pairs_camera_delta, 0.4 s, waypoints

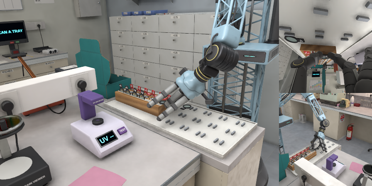R 130 41 909, -50 57 65, -64 26 -72, 13, tips 0 -20 176, 30 121 160, 0 16 178, -30 122 159. Camera 430, -5 -94 -35

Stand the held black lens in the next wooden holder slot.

position x=-3 y=-14 z=-4 rotation rx=-3.8 ry=+1.6 rz=+0.6 grip=-13 thumb thumb_x=+0 thumb_y=+9 thumb_z=-4 index index_x=+0 index_y=-12 index_z=+9 middle middle_x=+0 middle_y=-13 middle_z=-5 ring ring_x=+0 ring_y=-15 ring_z=+10
